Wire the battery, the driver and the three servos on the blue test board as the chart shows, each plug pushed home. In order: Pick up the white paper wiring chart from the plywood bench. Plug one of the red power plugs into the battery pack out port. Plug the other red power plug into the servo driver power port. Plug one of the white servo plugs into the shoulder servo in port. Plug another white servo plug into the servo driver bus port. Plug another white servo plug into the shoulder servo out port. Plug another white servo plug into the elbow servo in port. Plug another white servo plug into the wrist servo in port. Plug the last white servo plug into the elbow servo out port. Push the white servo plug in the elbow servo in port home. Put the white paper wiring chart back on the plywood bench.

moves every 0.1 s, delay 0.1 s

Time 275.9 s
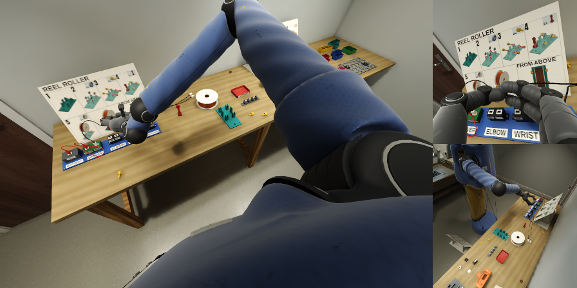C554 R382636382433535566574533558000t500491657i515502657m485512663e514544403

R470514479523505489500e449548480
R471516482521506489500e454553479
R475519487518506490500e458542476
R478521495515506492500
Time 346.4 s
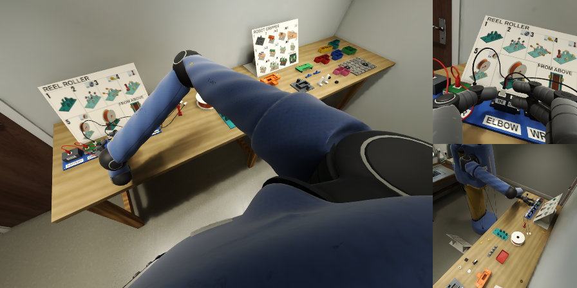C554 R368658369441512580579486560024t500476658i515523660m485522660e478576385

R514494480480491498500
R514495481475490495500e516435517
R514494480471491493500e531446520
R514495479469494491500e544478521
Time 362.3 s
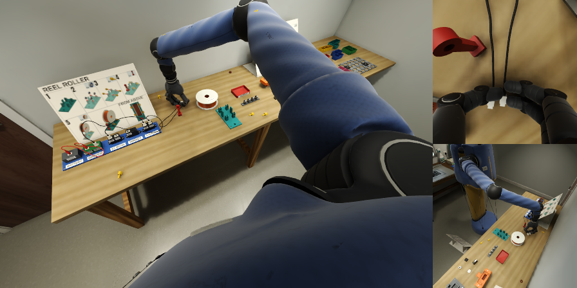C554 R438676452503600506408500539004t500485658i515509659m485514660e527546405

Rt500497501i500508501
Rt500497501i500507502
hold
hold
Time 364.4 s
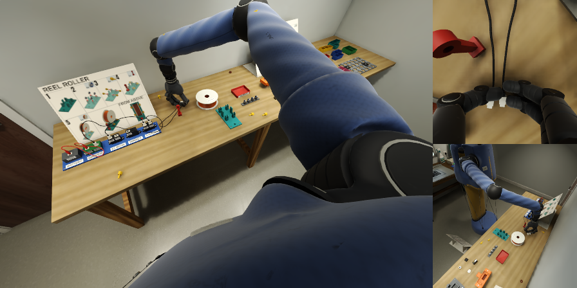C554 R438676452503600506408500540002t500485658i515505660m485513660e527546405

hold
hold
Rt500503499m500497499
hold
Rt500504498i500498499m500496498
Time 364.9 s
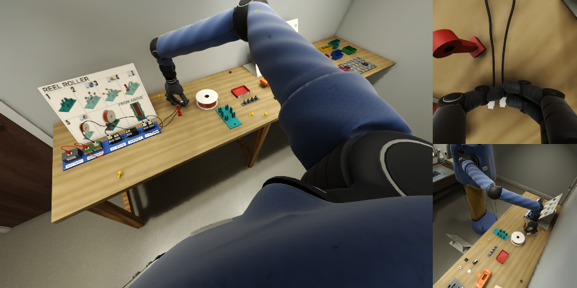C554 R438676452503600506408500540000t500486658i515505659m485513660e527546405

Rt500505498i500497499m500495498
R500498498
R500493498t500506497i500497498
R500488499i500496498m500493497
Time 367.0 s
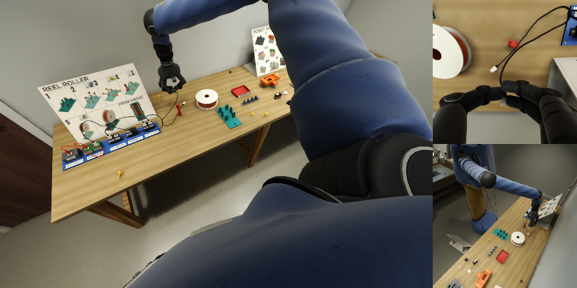C554 R436645449493598519413503452000t500487659i515502658m485513661e538518403

R481478471513456498500e514487497
R481480469514457498500e517496499
R481481469516458497500e514495499
R480482468518458497500e509489497
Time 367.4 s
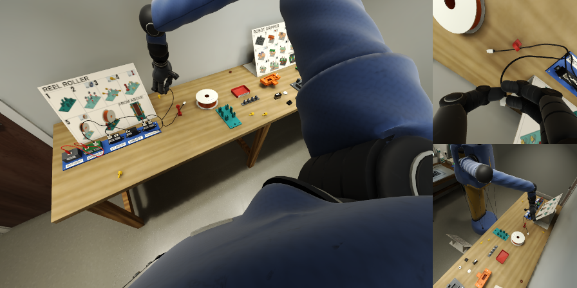C554 R428635437480594529461519410000t500488659i515502658m485513661e544510402

R479485467519458496500e506486496
R478489467521460496500e506497499
R477492467523461496500e507510503
R477498468525463495500e501513504
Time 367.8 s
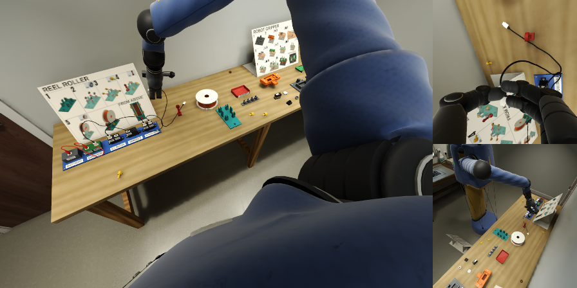C554 R418629424464585537520546414000t500488659i515502658m485513661e546504400

R476501468527465495500e493510503
R474504467530467494500e490521506
R475508467532470493500e484527507
R475511468535473491500e479535508
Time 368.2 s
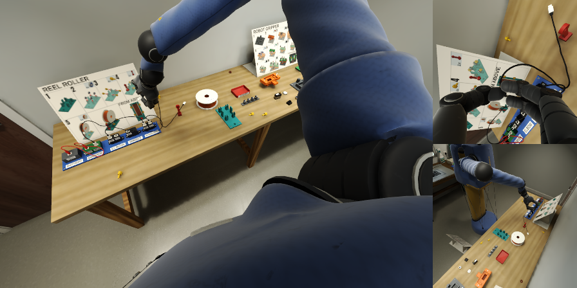C554 R408629411448572546560569460000t500488659i515502658m485513661e543509401

R476512469536477490500e469531505
R478515470535482489500e465540505
R479515471535486489500e467547504
R479518472536490487500e461557501
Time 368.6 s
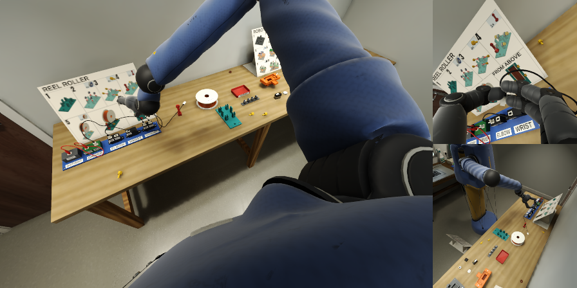C554 R398633398438553558574564520000t500488659i515502658m485513661e529522403

R478520472537493485500e447552495
R477524475537497484500e438549488
R477526481536500483500e435548483
R480527486532502484500e441547479
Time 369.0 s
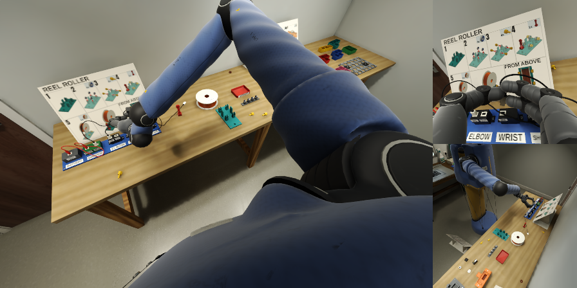C554 R389642388440531574580526555000t500488659i515502658m485513661e511547402

R484521493523503489500e457537483
R490516498514503493500e474525488
R495510501507501497500e483511492
R497505501503500499500e490504495
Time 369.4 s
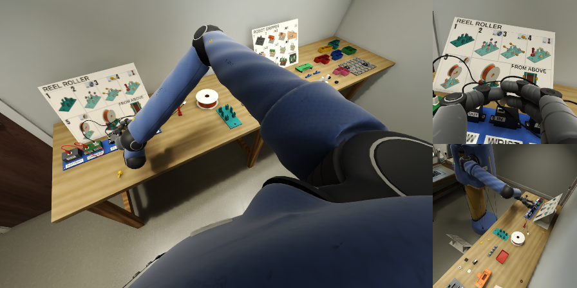C554 R383651386446513583583491555000t500488659i515502658m485513661e494563395

R498501500e495501498
Re499501499
hold
hold
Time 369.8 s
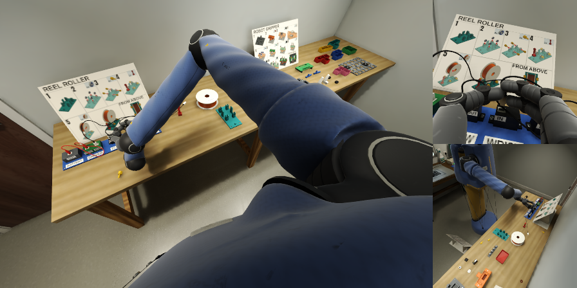C554 R382652386446512584583489555000t500488659i515502658m485513661e492564394

R500499497
R500500495500500499500
R501502493500501498500
R501504492501501498500
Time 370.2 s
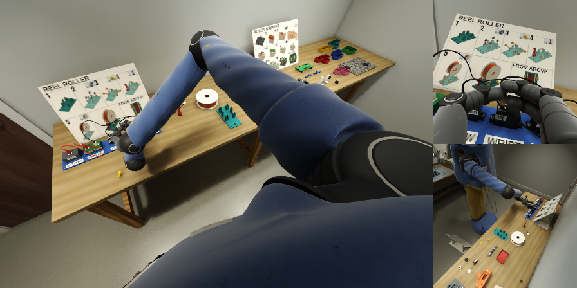C554 R382652385446512584583489555000t500488659i515502658m485513661e492565394

R501506494
R499506497501500499500
R498505502501501498500
R497502506501501498500
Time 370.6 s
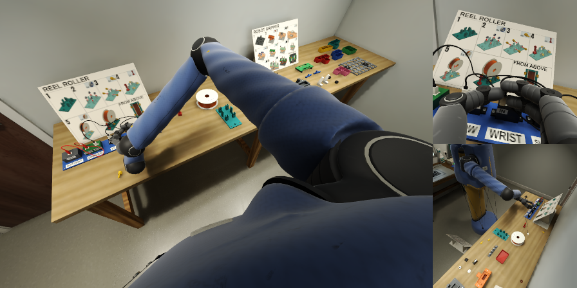C554 R382655384447512584583487554000t500488659i515502658m485513661e492570394

R497500506
R498498504500500499500
hold
R499498499
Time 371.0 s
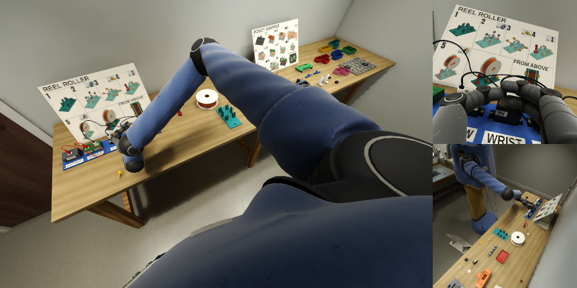C554 R381656386448513585583484553000t500488659i515502658m485513661e492570393

hold
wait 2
R500499499
R500499500
R499500500
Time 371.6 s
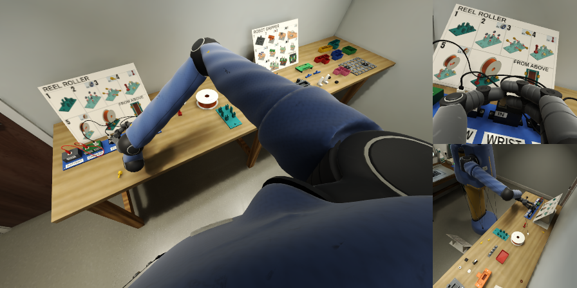C554 R381656387449513585583484553000t500488659i515502658m485513661e492570393

R499501500
R499501500
R499500500
R499500499
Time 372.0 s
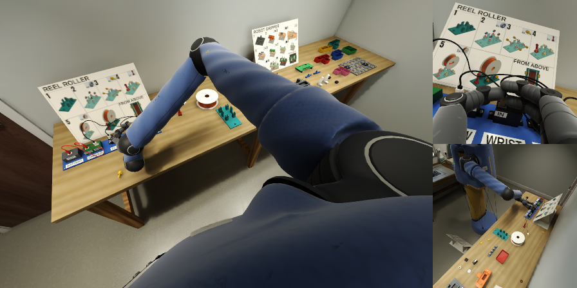C554 R381657387449513585583484553000t500488659i515502658m485513661e491569393

R499501499
R500502499
hold
R500501498
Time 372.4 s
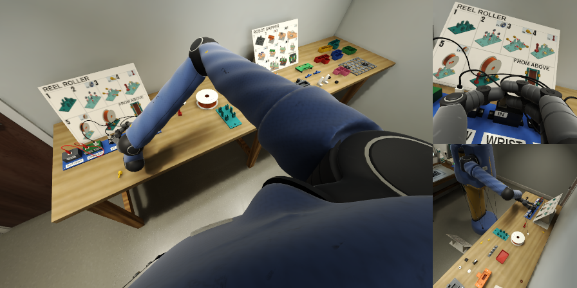C554 R381657387449513585583484553000t500488659i515502658m485513661e491570393

R499501498
hold
hold
R499503497500502500500
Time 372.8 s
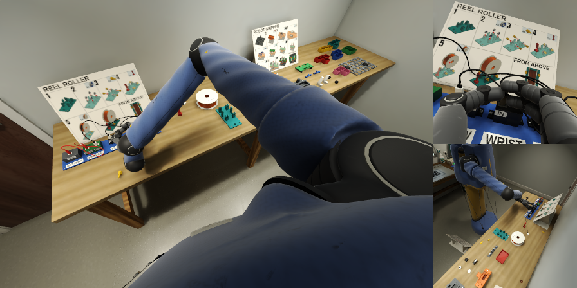C554 R381657387449513585583484553000t500488659i515502658m485513661e491570393

R499505497500504500500
R500506498
R501506499
R500505498501497500500
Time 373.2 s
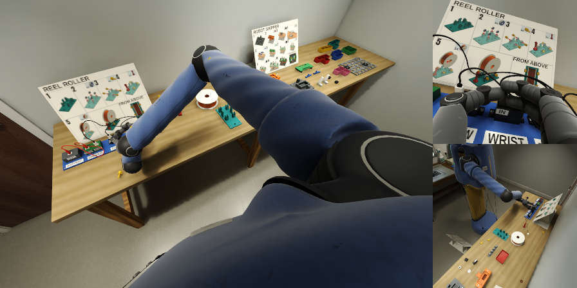C554 R381658387452513587585484550000t500488659i515502658m485514661e492576393

R500504499501494500500
R500502499500495499500
R501502499499497499500
hold
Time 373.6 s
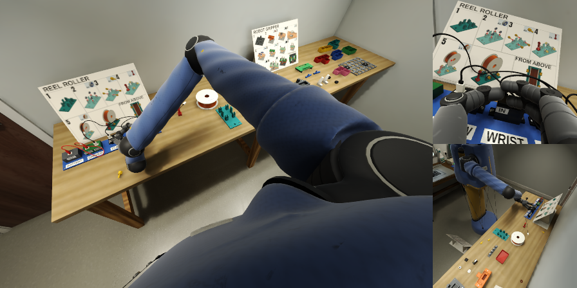C554 R381659387447512584582483555000t500488659i515502658m485514661e488567392

hold
R500502499
hold
hold
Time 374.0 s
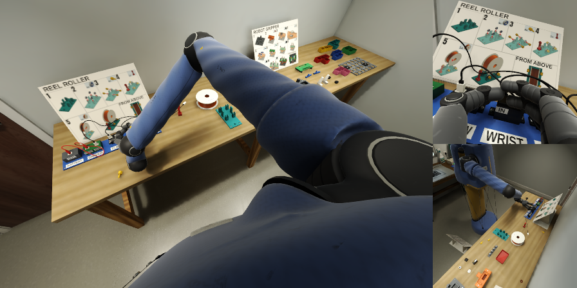C554 R381659387446513583581484556000t500488659i515502658m485514661e487565392

R500503499
R500505499
hold
R501506499
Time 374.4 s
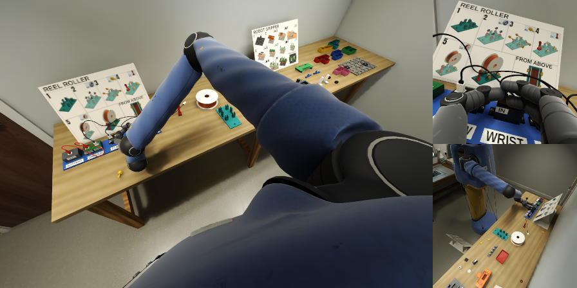C554 R381659388446513583582484556000t500488659i515502658m485514661e487565392

hold
hold
R500503499
R500501498i500497498m500489495
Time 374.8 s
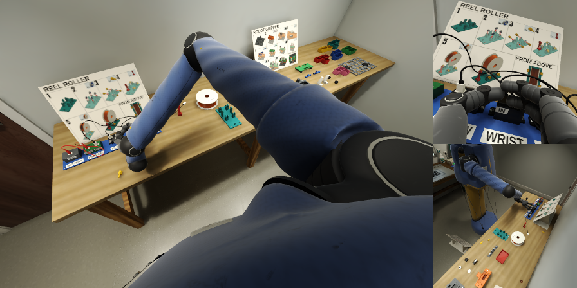C554 R381659388446513583582484556000t500488659i515502658m485514661e487565393

R500500498t500504496i500501499m500493496
Rt500497499i500510501m500500498
R500500498501500500500t500492500i500516502m500504499
Rt500491501i500516502m500505499
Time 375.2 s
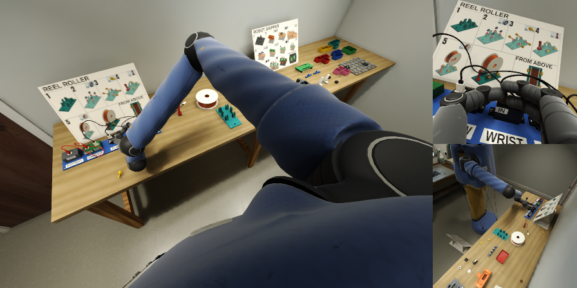C554 R381659387446513583581484556000t500488658i515503658m485514661e488565392

Rt500491501m500505500
Rt500496501i500504501
Rt500499500
Rt500501500
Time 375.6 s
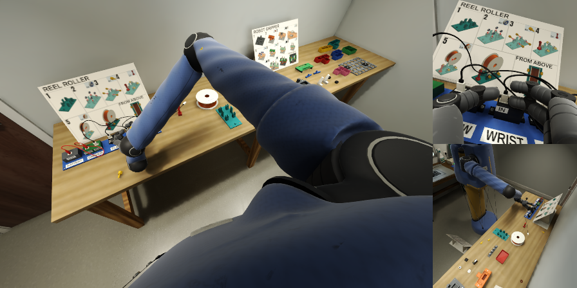C554 R381660387446513583581484556017t500479658i515519660m485518660e487566392

hold
Rt500501500
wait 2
R503498494t500498500i500502499m500502500
R507495487e505502502
R511491481e511506504
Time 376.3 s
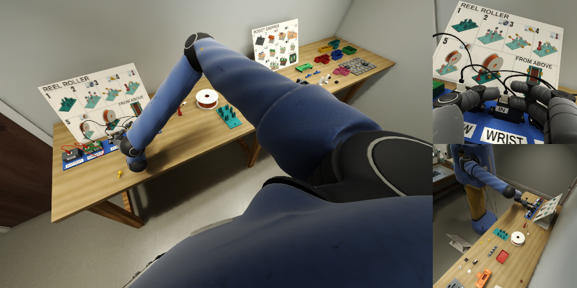C554 R382659386446513583581484556017t500479659i515519660m485519660e488566392

R514487477i500501500
R514476476499500500500
R514465481496500501500
R519462502490499503500
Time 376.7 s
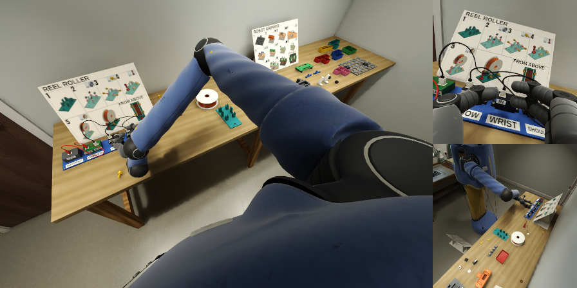C554 R387653378446514583582484556020t500478658i515521660m485521660e497571395

R524465524485499505500
R526476535480499505500
R526488536476499505500e565464516
R527494536474499504500e559452511
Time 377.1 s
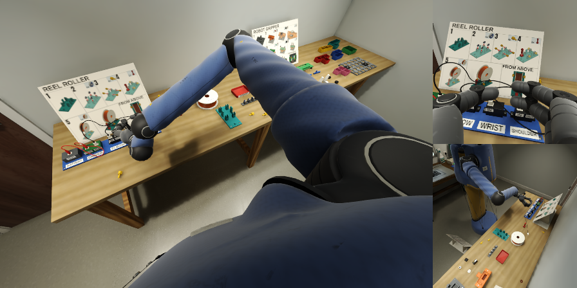C554 R397640385445529578582501558021t500478658i515521660m485521660e523567404

R528495538472500502500e562451508
R529495539470500501500e573464503
R530495541469501499500e571477499
R531495543469503497500e558482497
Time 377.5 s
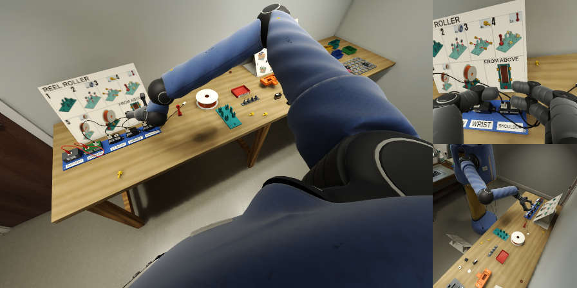C554 R408639401443555561581527552021t500478658i515521660m485521660e550551407

R531496545469505495500e543482495
R533497548468509491500
R535495551468514489500
R535496551471520487500
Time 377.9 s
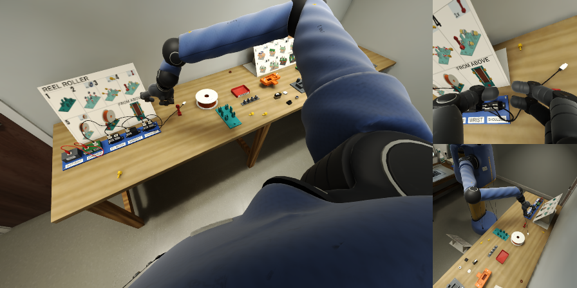C554 R421639421452581534587539530021t500478658i515521660m485521660e567542406

R535497551474525486500e473487503
R535500550477530485500e465489503
R532509546480534486500e456492503
R528527538482538486500e446492502
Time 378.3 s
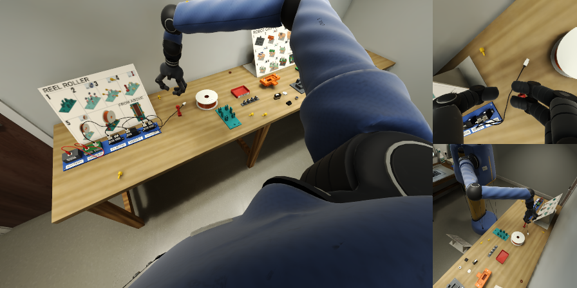C554 R437640442476596511595525483021t500478658i515521660m485521660e561537406

R520536529486535488500e446498501
R510537516491526491500
R504527505495516494500
R501517500498508497500
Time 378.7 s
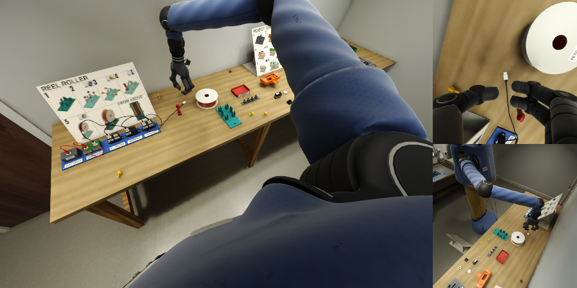C554 R447652455494600495578502437021t500478658i515521660m485521660e544536406

R501509499
R500503498
hold
hold
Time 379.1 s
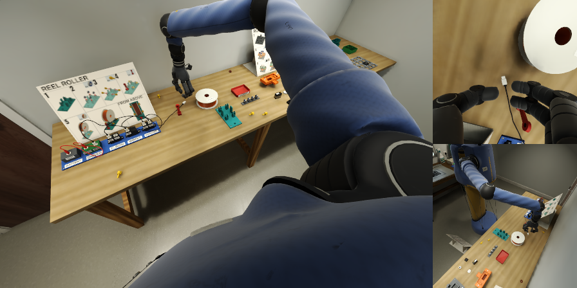C554 R447658455496600493573498432021t500478658i515521660m485521660e540540406

hold
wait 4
R500498499
hold
hold
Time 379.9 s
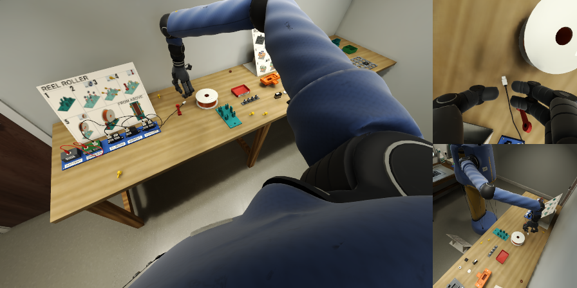C554 R447658455496600494573498432021t500478658i515521660m485521660e540540406

R499515498
R498531499
R498536499
R498528499
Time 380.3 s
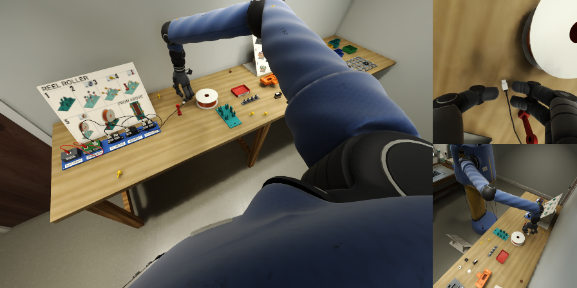C554 R446667455496600493573498432021t500478658i515521660m485521660e538544406

R500518499
R501509498
R500503498
Ri500500501
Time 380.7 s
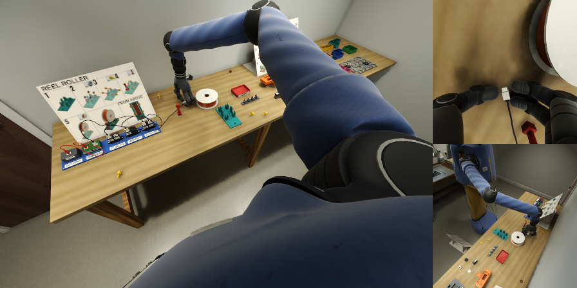C554 R446674455496600493573498432020t500478658i515520659m485521660e537550406

hold
Rt500500501
Ri500500502
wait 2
R500500498i500501502
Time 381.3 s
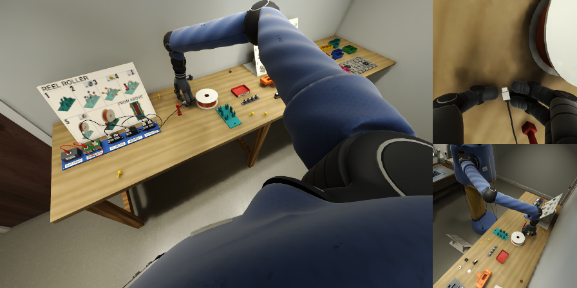C554 R446674456496600494573498432020t500478658i515520659m485521660e536550407

R499499498t500504500i500497501m500496500
Rt500505500i500496501m500495500
R499499498500499500500
Rt500503500i500496501m500495500
R500499498t500498500i500496501m500501500
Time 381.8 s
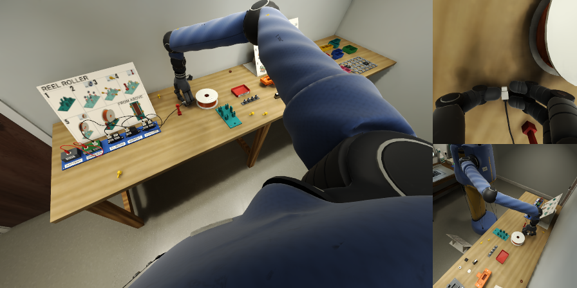C554 R446674455497600494574498432012t500482658i515517660m485517660e536550406

Ri500496501m500501500
Ri500496500
Ri500496500
Ri500496500
